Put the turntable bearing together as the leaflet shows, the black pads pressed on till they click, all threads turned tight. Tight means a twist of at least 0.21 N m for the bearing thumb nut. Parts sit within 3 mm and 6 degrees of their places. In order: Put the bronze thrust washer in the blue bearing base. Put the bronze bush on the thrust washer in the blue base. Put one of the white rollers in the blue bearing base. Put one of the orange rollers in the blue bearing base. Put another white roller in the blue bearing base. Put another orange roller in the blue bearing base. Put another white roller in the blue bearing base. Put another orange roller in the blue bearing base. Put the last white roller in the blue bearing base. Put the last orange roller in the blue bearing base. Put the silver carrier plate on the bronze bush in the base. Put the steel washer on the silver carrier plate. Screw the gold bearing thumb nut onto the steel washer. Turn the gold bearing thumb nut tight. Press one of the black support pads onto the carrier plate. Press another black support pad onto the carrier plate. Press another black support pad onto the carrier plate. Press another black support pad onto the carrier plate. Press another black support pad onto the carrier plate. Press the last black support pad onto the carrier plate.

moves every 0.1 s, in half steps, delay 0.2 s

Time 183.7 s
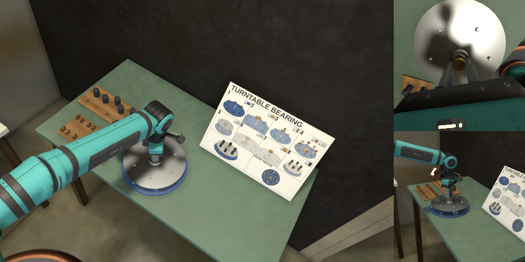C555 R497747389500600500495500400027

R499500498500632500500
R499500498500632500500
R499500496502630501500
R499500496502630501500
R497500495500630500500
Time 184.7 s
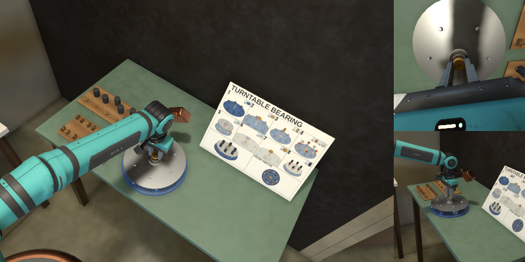C555 R497748389500600501414500551027

R495500496499630502500
R495500496499632502500
R495500496499632502500
R495500496499632502500
R497500497499630502500
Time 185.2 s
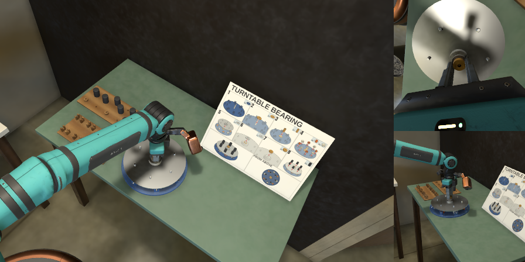C555 R497748389501600501500499600027

R496500499499630502500
R496500499499630502500
R496500499499632502500
R496500499501632502500
R496500499501630502500
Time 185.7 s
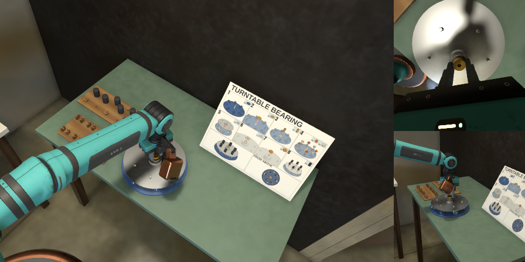C555 R497748389501600500586499552027

R496500499501612502500
R496500499501590502500
R498500499501556502500
hold
hold
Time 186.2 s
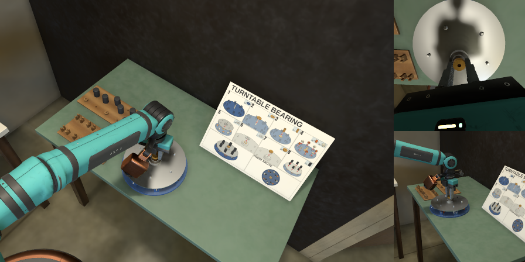C555 R497748389501600500594499466027

R498500499
hold
R498500499500500500510
hold
hold
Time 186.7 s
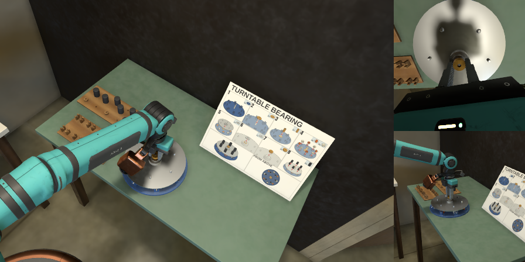C555 R497748389500600500592500460027

hold
R499498498500498500500
R498498499500480500500
R498498499500454500500
R498498499500420500500
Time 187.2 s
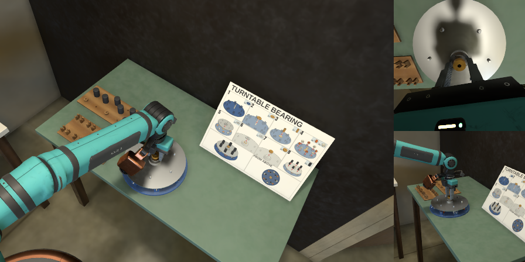C555 R497748389500600500592500461037

R499498498500392500500
R499498498500376500500
R499496498500370500500
R498496499501370498500
R500498500501370498500
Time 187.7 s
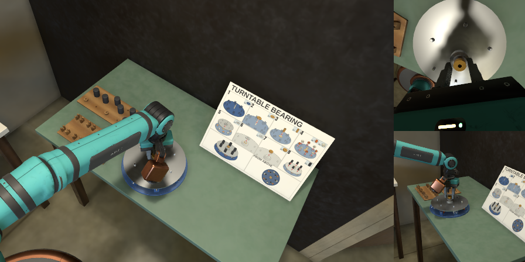C555 R497748389500600500595500533037

R498498499501370498500
R499498498501368498500
R499498498501368498500
R499498498501370498500
R498498499500370500500
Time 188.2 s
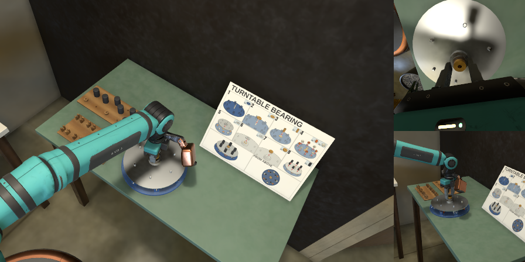C555 R497748389500600500520500598037

R498496499500370500500
R500496500500368500500
R501498498502370501500
R499498498502370501500
R499498498502370501500
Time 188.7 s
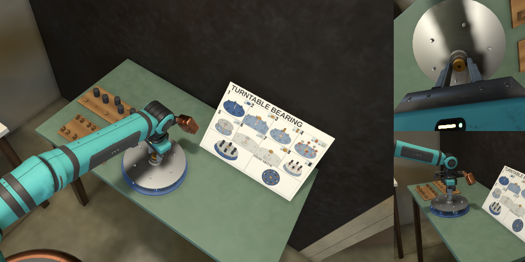C555 R497748389500600500425500566037

R498496499500368500500
R500498500500368500500
R500498500500370500500
R499498498500370500500
R499498498500370500500
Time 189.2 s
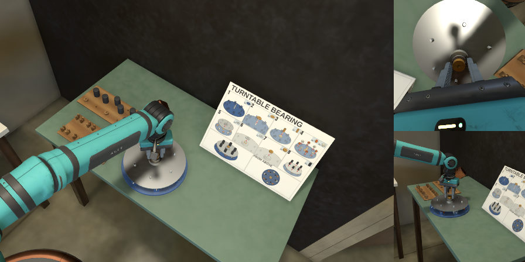C555 R497748389500600500405500469037

R499498498500368500500
R498498499500370500500
R498498499500370500500
R498498499498370499500
R501498498498382499500
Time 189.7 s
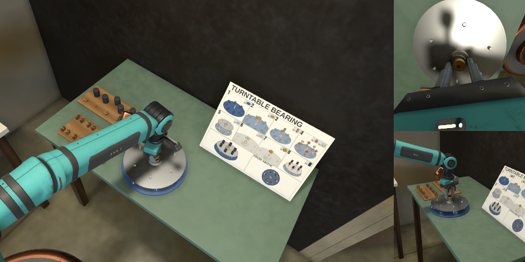C555 R497748389501600501469501405037

R501496498498404499463
R499496498499438502500
R499498498500470500500
R499498498500490500500
hold
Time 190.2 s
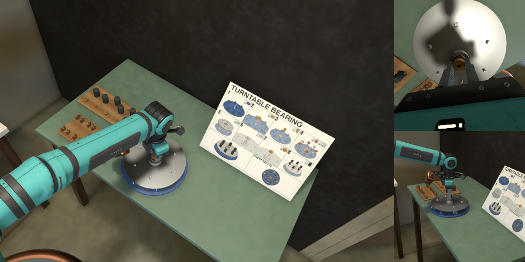C555 R497748389500600501552501415027

R499498498498516499500
R499498498498540499500
R499498498500574500500
R499498498500602500500
R499498498500622500500
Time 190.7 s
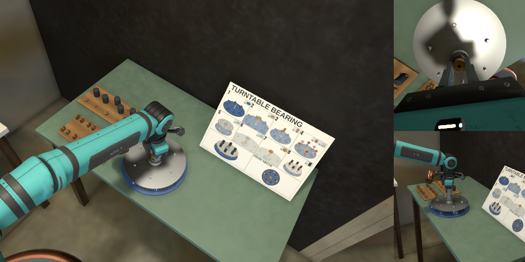C555 R497748389500600500545500411027

R499498498502630501500
R499498498502632501500
R499498498502632501500
R499498498500632500500
R499498498500632500500
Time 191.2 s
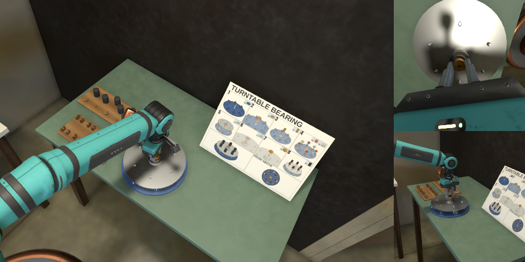C555 R497748389500600500449500414027

R499498498500632500500
R499498496500632500500
R497498495500632500500
R497498495500632500500
R497498497500632500500
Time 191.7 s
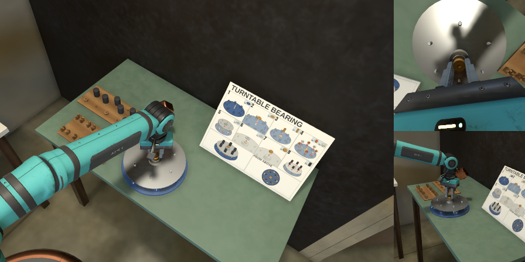C555 R497748389500600500400500501027

R497498497500632500500
R497498497498632499500
R497498497498632499500
R497498497500632500500
R497498497499632502500
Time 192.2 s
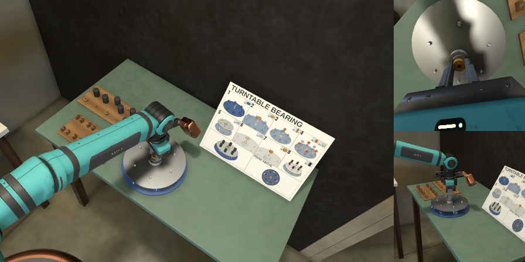C555 R497748389500600501450500587027

R497498497499632502500
R497498497499632502500
R497498497499632502500
R497498497499632502500
R497498497499634502500
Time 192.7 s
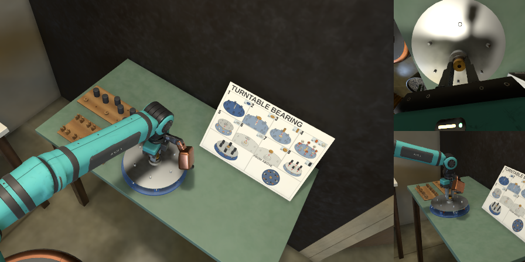C555 R497748389501600501549499587027

R497498497499632502500
R496498499499632502500
R496498499499622502500
R496498499501602502500
R497498497502572501500
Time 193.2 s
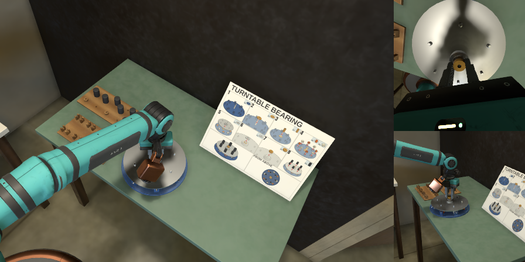C555 R497748389501600500600499502027

R497498497502538501500
hold
R497498497499504502500
hold
hold
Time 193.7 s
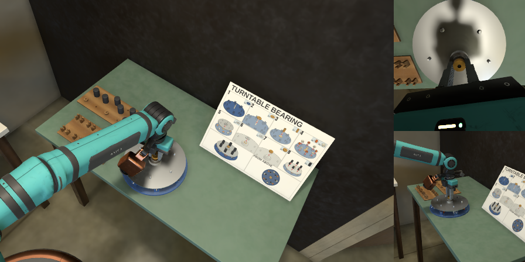C555 R497748389501600501592500461027

R498498499500500500500
hold
hold
hold
R498498499500500500511
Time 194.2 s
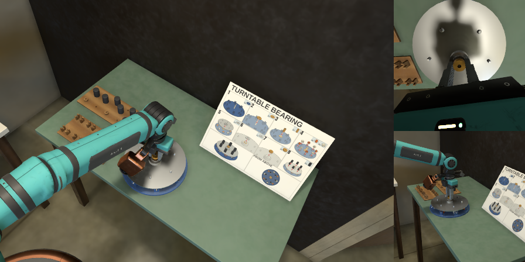C555 R497748389501600500592500461027

hold
hold
hold
R499498498500492500500
R499496498500472500500
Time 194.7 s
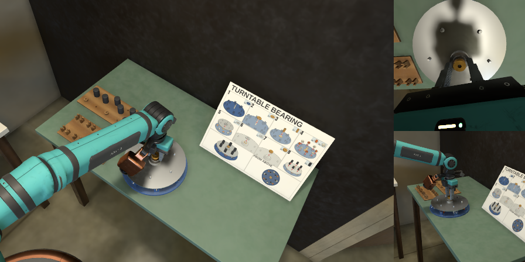C555 R497748389501600500592500461038

R499496498500442500500
R499496498500410500500
R499498498500386500500
R498498499500374500500
R498498499498370499500
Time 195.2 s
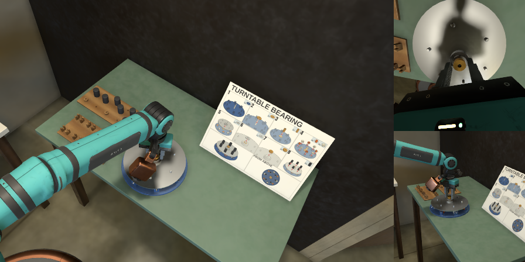C555 R497748389500600500600500501038

R498498499499368498500
R498498499501368498500
R499498498501370498500
R499498498500370500500
R499498498500370500500
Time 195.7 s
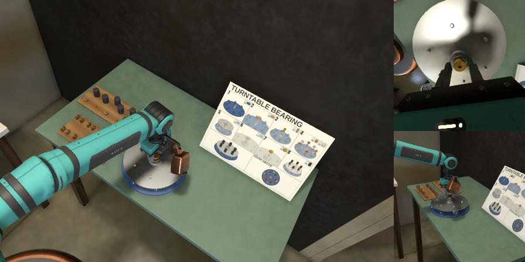C555 R497748389500600500550500586038

R500498500500370500500
R500498500502370499500
R498498499502370499500
R499496498502368501500
R499496498500368500500
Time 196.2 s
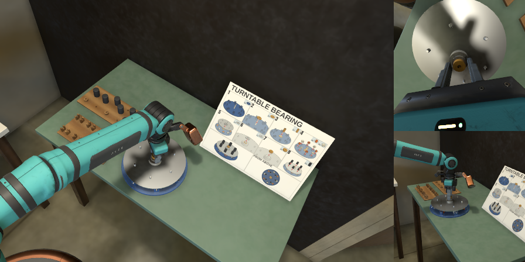C555 R497749389500600500452500587038

R501498498500370500500
R498498499500370500500
R498498499500370500500
R498498499500370500500
R499498498500370500500
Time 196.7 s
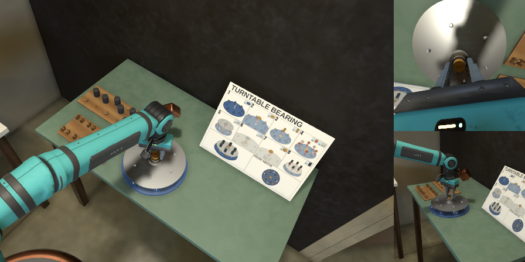C555 R497748389500600500400500502038

R499498498500370500500
R499496498499370502500
R501496498499370502500
R500498500499370502500
R500498500500370500500
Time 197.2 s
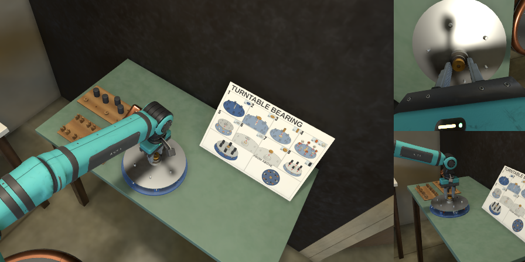C555 R496748389501600500439501421038

R498498499500372500500
R499498498498390499500
R499498498498416499463
R498498499500452500500
R499498498500480500500
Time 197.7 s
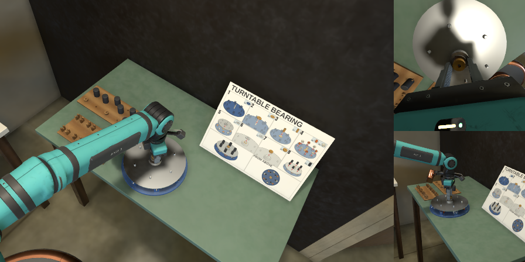C555 R497748389500600500540500408034

hold
R499498498500504500500
R498498499500524500500
R498498499500550500500
R499498498500586500500
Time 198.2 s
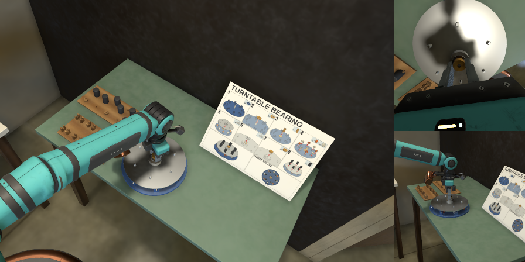C555 R497748389500600500551500414027

R499498498500612500500
R499498498500626500500
R499498498500630500500
R499498498500630500500
R499498498500630500500
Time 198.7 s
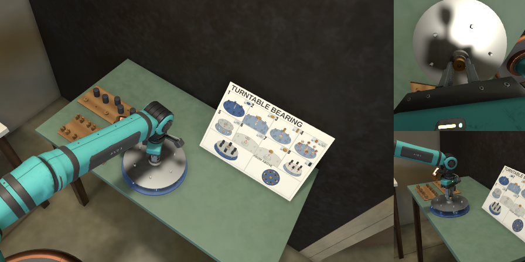C555 R497748389500600500478500402027

R499498498500630500500
R499498498500632500500
R499498496502632501500
R497498495502632501500
R497498495500630500500
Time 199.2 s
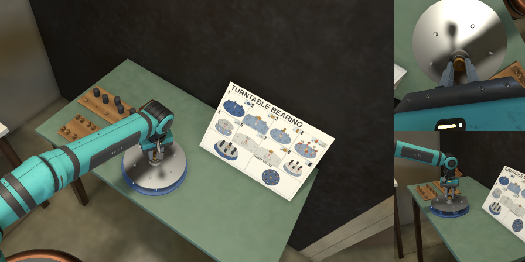C555 R497748389500600500405500469027

R497498495498630499500
R497498495498632501500
R497498497499632502500
R497498497499632502500
R497498497500630500500
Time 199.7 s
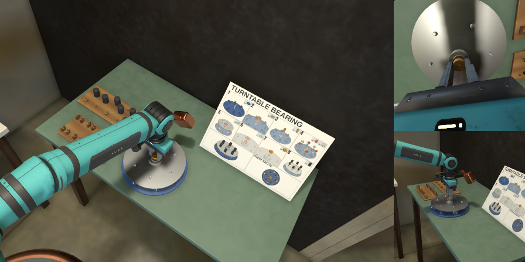C555 R497749389500600501425500567027

R497498497500630500500
R497498497500630500500
R497498497499632502500
R497498497499632502500
R496498499499632502500
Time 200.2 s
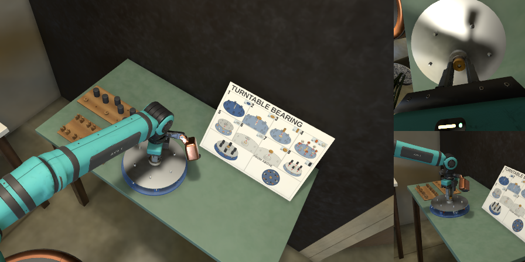C555 R497749389501600500519499598027

R496498499499630502500
R496498499499630502500
R496498499501630502500
R496498499501630502500
R496498499501614502500
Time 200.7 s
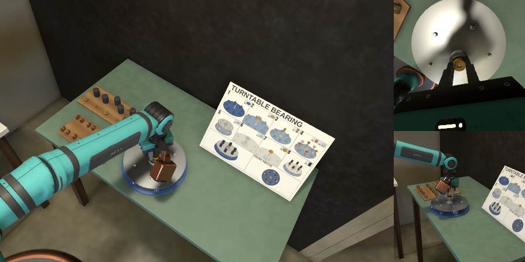C555 R497749389501600500594499533027

R496498499499590502500
R498498499499556502500
hold
hold
hold
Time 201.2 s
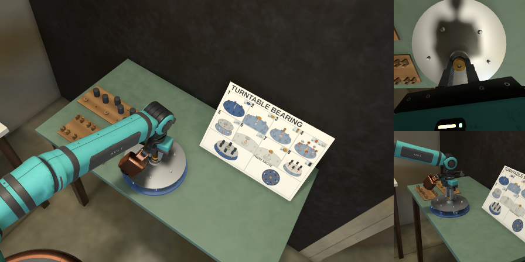C555 R497749389500600500592499461027

R498498499502500501510
hold
hold
hold
hold
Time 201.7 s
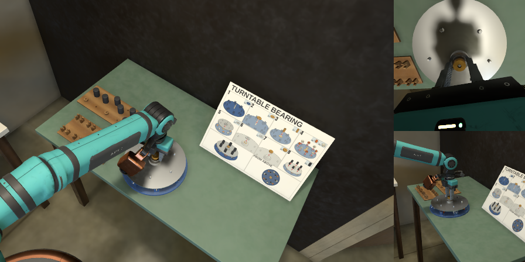C555 R497749389500600500592500460037

R499498498500480500500
R499498498500456500500
R498498499500422500500
R498496499500394500500
R498498499501376498500
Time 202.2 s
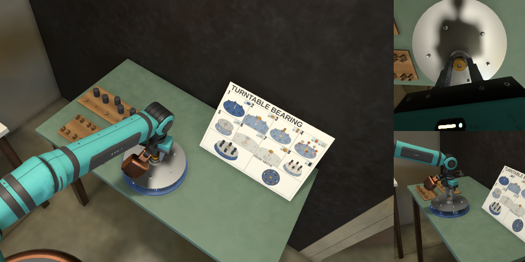C555 R497749389500600500597500476037

R499498498501370498500
R499498498501368498500
R498496499499368498500
R498498499501368498500
R498498499501370498500
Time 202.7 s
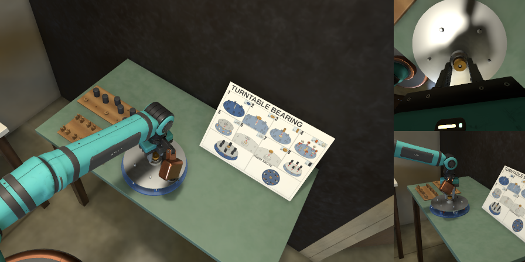C555 R497749389500600500574500568037

R501498498500370500500
R501496498500370500500
R499498498500370500500
R498498499502370499500
R498498499502368499500
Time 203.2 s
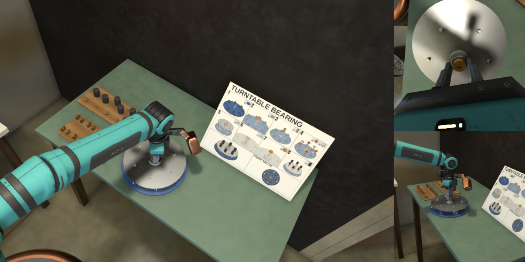C555 R497749389500600500479500598037

R498496499500368500500
R499498498500370500500
R499498498500370500500
R501498498502370501500
R501496498500368500500
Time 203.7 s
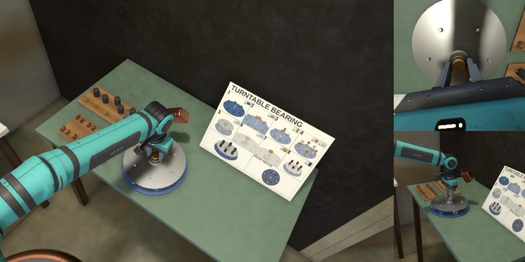C555 R497749389500600500405500531037

R500498500500370500500
R498498499500370500500
R498498499500370500500
R499498498499368502500
R499498498499368502500
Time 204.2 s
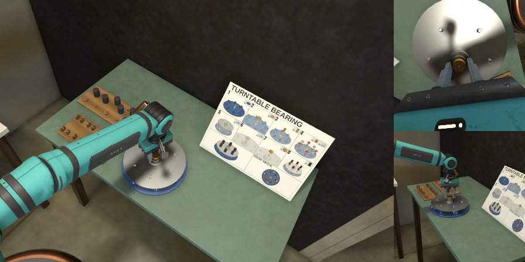C555 R497749389501600500425501434037

R499498498500370500500
R498496499500370500500
R498496499498384499500
R500498500498404499463
R500498500498438499500
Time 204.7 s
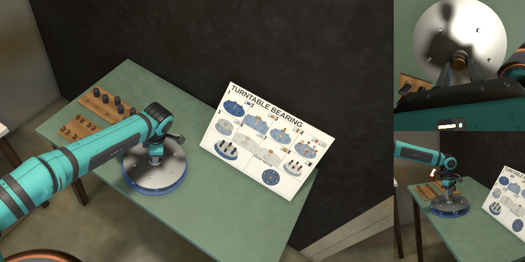C555 R496749389500600501519501402037

R499498498500468500500
hold
hold
R498498499500516500500
R498498499500540500500
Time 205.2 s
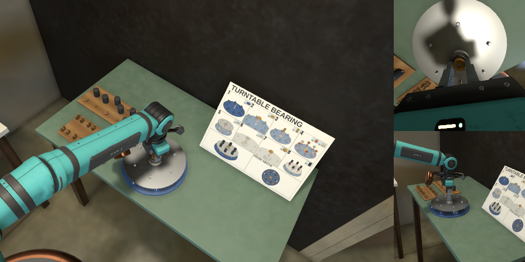C555 R497749389500600500554500416027

R498498499500574500500
R499498498500602500500
R499498498500620500500
R499498498500628500500
R499498498500630500500
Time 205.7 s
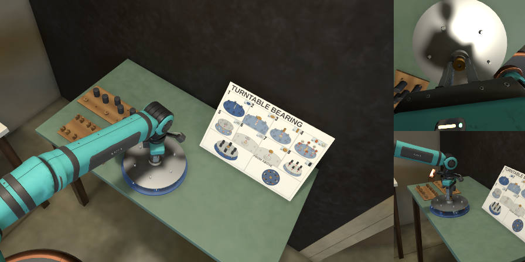C555 R497749389500600500507500400027

R499498498500632500500
R499498498500632500500
R499498498500632500500
R499498496500630500500
R499498496500630500500
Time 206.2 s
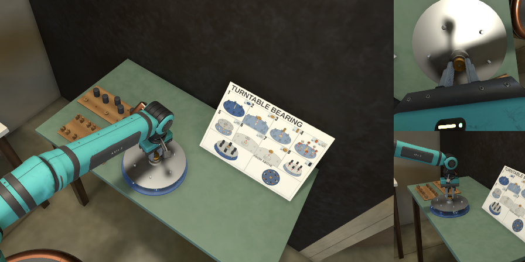C555 R497749389500600500424500435027

R497498495500630500500
R497498495500630500500
R497498495500630500500
R497498495500632500500
R497498497500632500500
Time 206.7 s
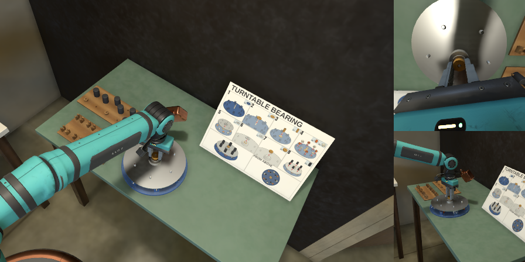C555 R497749389500600500409500542027

R497498497498632499500
R499498498500630500500
R499498498499630502500
R499498498499630502500
R497498497499630502500
